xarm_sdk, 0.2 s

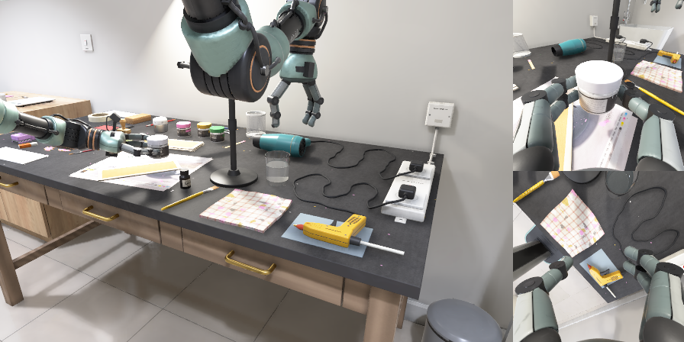R 565 -177 218, -3 7 -100, 84 -54 -7, 74, tips 0 -46 145, 12 45 147, -12 45 147. L 535 236 97, 62 -75 -22, -77 -63 -2, 51, tips 0 34 145, 12 -34 146, -12 -34 146. Camera -186 -492 406, 82 45 -36, 48 -88 0
right.set_servo_cartesian([565.5, -176.8, 218.0, -176.2, -2.4, 57.3])
right.set_gripper_position(500)
right.move_thumb(0.0, -46.5, 145.5)
right.move_index(11.5, 44.9, 146.6)
right.move_middle(-11.5, 44.9, 146.6)
left.set_servo_cartesian([535.2, 236.1, 97.0, -175.7, -77.4, -54.8])
left.set_gripper_position(342)
left.move_thumb(0.0, 33.7, 144.8)
left.move_index(11.5, -34.0, 146.4)
left.move_middle(-11.5, -34.3, 146.3)

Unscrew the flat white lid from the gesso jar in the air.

right.set_servo_cartesian([566.7, -167.2, 221.1, -174.5, -1.2, 37.8])
right.set_gripper_position(502)
right.move_thumb(0.0, -46.6, 145.3)
right.move_index(11.5, 45.3, 146.6)
right.move_middle(-11.5, 45.3, 146.6)
left.set_servo_cartesian([533.1, 200.2, 100.4, -178.7, -76.0, -62.9])
left.set_gripper_position(242)
left.move_thumb(0.0, 3.4, 134.0)
left.move_index(11.5, -9.2, 139.6)
left.move_middle(-11.5, -9.6, 139.5)
